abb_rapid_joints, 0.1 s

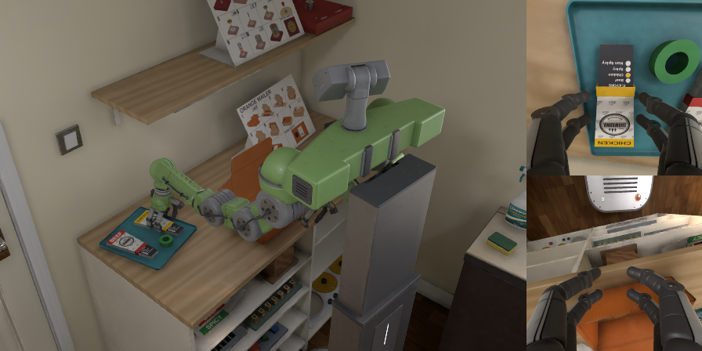R joints -10 -40 27 140 127 145 47, 298 -143 76, 25 11 -96, 2 99 12, 36, tips 19 -26 146, 18 26 147, -18 26 147, -18 -26 147. L joints 2 41 20 35 144 106 74, 695 232 29, 13 5 -99, -35 94 0, 68, tips 18 42 147, 18 -42 147, -18 -42 147, -18 41 147. Torso joints 731. Base. Camera -715 990 1357, 60 -54 -58, -67 -74 0
T_ROB_R: MoveAbsJ [-9.6,-39.8,26.5,139.9,127.0,144.5,46.5], vmax, fine, tool0;
T_ROB_R: g_MoveTo 35.6;
T_ROB_R: Set_thumb [18.7,-25.8,146.5];
T_ROB_R: Set_index [18.4,25.8,146.5];
T_ROB_R: Set_middle [-18.4,26.3,146.7];
T_ROB_R: Set_ring [-18.4,-25.6,146.7];
T_ROB_L: MoveAbsJ [2.2,40.5,19.9,34.9,143.9,106.0,74.4], vmax, fine, tool0;
T_ROB_L: g_MoveTo 68.0;
T_ROB_L: Set_thumb [18.2,41.7,146.5];
T_ROB_L: Set_index [18.4,-42.4,146.7];
T_ROB_L: Set_middle [-18.4,-42.3,146.6];
T_ROB_L: Set_ring [-18.4,41.4,146.5];
Set_torso [730.7];
Set_base [0.0,0.0,0.0];

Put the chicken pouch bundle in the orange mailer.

T_ROB_R: MoveAbsJ [-9.6,-39.8,26.5,139.8,127.0,144.5,46.5], vmax, fine, tool0;
T_ROB_R: g_MoveTo 35.3;
T_ROB_R: Set_thumb [18.7,-25.4,146.1];
T_ROB_R: Set_index [18.4,26.4,146.5];
T_ROB_R: Set_middle [-18.4,26.4,146.6];
T_ROB_R: Set_ring [-18.4,-25.8,146.7];
T_ROB_L: MoveAbsJ [2.2,40.7,18.4,34.8,145.0,103.6,75.5], vmax, fine, tool0;
T_ROB_L: Set_thumb [18.2,42.5,146.4];
T_ROB_L: Set_index [18.4,-42.2,146.7];
T_ROB_L: Set_middle [-18.4,-42.0,146.5];
T_ROB_L: Set_ring [-18.4,41.7,146.5];
Set_base [0.0,0.1,0.0];
